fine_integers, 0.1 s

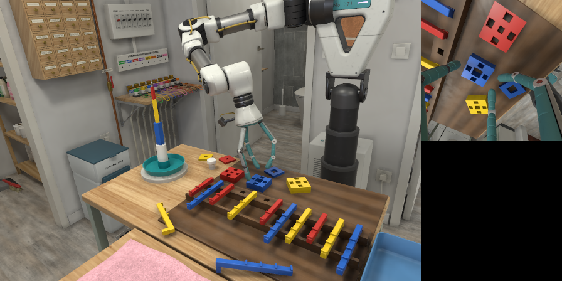R 418 -135 906, 0 26 -97, -100 0 0, 63, tips 0 -74 199, 17 10 199, -17 10 199. Base. Camera 1140 267 1339, -71 -59 -38, -61 79 -7
41756,-13536,90558,-20810,20859,2724,6326,0,-7393,19923,1724,1040,19927,-1739,993,19939,0,0,0

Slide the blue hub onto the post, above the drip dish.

41758,-13537,90559,-20811,20860,2722,6575,0,-7887,19921,1781,1035,19915,-1814,1039,19927,1,6,0
